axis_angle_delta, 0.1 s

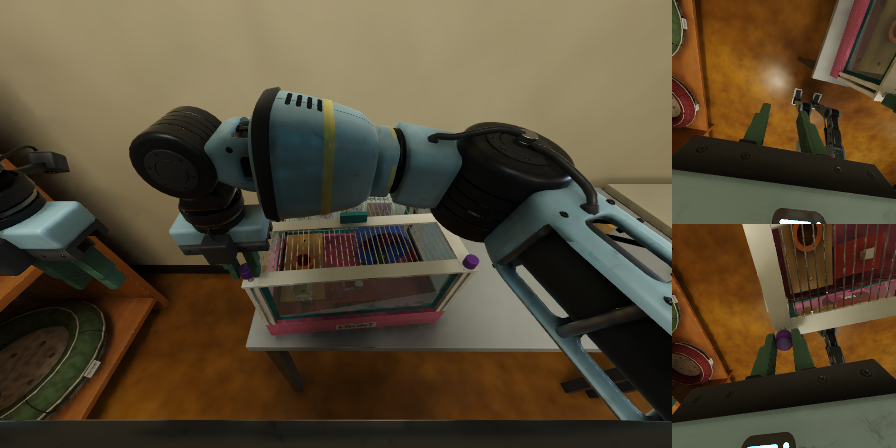R 384 150 1040, 0 1 -100, 8 -100 -1, 21. L 340 333 1083, 0 0 -100, 0 -100 0, 38. Base. Head 0 45. Camera 175 0 1356, 71 0 -71, 0 -100 0

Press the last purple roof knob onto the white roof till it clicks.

right position: 0.1 0.0 -0.1; gripper: 0.0
left position: 0.0 0.0 0.0; rotation: 0.75 0.65 -0.10 0.1
base: 0.0 0.0 0.0
head: -0.1 0.0
